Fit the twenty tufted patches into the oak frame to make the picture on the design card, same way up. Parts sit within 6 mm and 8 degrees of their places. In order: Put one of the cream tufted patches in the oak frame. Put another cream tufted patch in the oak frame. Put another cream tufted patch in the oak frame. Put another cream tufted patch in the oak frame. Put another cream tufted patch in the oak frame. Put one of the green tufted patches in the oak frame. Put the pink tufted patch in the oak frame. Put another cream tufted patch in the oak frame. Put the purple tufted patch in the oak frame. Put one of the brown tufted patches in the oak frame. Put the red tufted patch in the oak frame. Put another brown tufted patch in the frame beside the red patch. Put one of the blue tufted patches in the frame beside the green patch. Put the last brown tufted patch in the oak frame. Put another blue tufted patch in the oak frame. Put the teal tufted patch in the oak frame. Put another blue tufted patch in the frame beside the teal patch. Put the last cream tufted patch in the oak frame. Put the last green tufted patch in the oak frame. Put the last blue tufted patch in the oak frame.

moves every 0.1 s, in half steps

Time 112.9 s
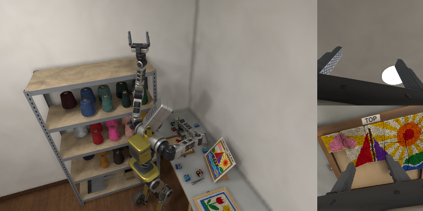C535 R551849593501600500535500406063e576784529 L468576563497400491403501523110e456700578

R541486395500490500500
R543496390498490500500
R543502390498490500500
R543502390498490500500
R543502390498490500500e524486388
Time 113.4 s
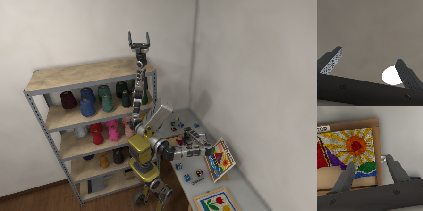C535 R563848563501600501544501410063e589782500 L468576562497400491403501523110e456700578

R543502390498490500500e515484385
R543502390498490500500
R543500390498492500500
R543502390498492500500
R543506390498490500500
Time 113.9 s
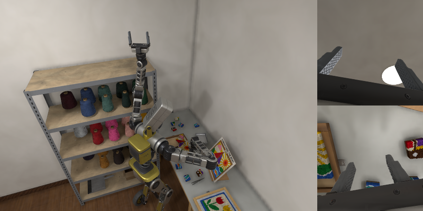C535 R574848532500600501551500414063e589778466 L468576562497400491403501523110e456700579

R541520395498490500500
R540534399500490500500
R534538410500492500500
R527536428498494500500
R519530452498496500500
